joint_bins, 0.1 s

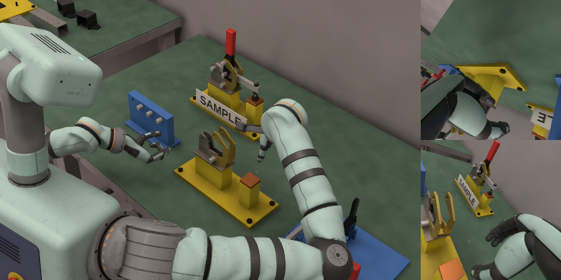R joints 57 63 -27 111 98 -90 65, 532 -196 185, -7 21 -98, 96 29 0, 42, tips 13 12 104, 17 66 105, 3 67 105. L joints 28 40 -33 126 44 -52 -81, 505 78 97, 98 -20 -8, 21 84 51, 20, tips 13 -17 105, 13 -62 105, 6 -37 62. Torso joints 216. Base. Camera -344 -616 1034, 64 41 -65, 55 -84 1

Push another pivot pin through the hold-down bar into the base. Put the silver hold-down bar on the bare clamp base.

121 128 135 117 142 127 89 132 128 128 128 128 128 128 128 128 128 128 145 130 125 137 135 117 65 128 128 128 128 128 128 128 128 128 128 128 128 128
